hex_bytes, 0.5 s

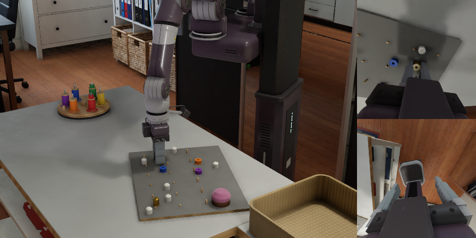R 25 571 2294, 0 100 0, 50 0 86, 94. L -67 763 1484, 0 100 0, -22 0 97, 19. Base. Camera 789, 0 39 92, 100 1 0

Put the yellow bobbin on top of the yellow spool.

8058058028008008000008FBBE763A7F58127FDFFF800800800
